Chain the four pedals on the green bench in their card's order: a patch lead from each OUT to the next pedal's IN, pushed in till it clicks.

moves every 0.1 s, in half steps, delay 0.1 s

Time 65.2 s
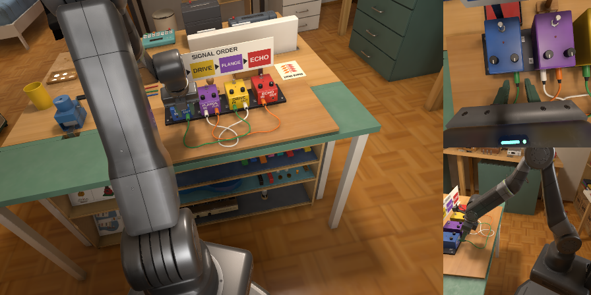C545 R449636435495594534599500514032e448514350

R508424448
R508430450
R507444456
R506460467
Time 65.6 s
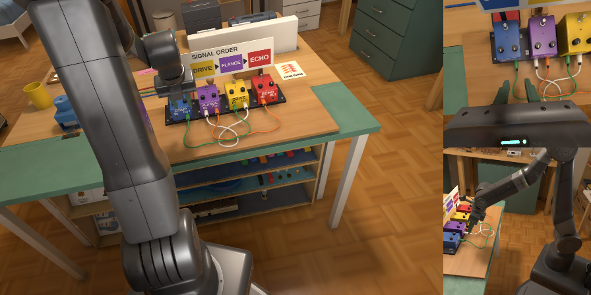C545 R451621424495594534599500514032e451507333

R503474477
R501486489
hold
hold
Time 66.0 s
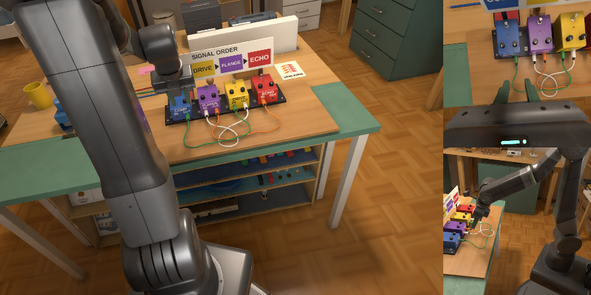C545 R451617421495594534599500514032e452506328

hold
hold
hold
hold
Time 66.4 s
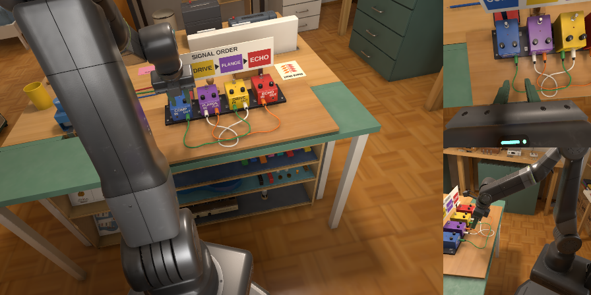C545 R451617421495594534599500514032e452506328

hold
hold
hold
hold
